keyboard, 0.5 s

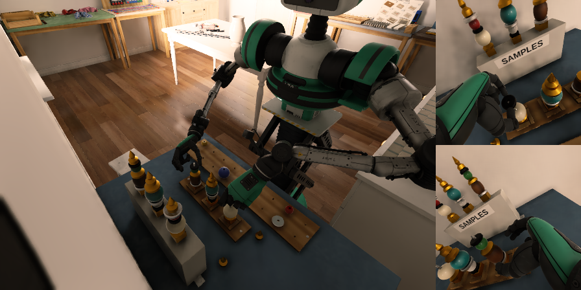R -102 620 595, 34 34 -88, -93 1 -36, 57, tips 15 11 125, 24 83 125, 6 82 125, -10 40 66, -21 39 60. L 44 569 402, -19 96 18, 75 2 66, 15, tips 18 -26 107, 18 -67 107, 6 -45 62, -10 -43 56, -22 -42 51. Base. Camera 702, 0 66 76, 100 -1 0

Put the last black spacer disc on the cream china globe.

L> f9 x15 thumb -1 0 -1
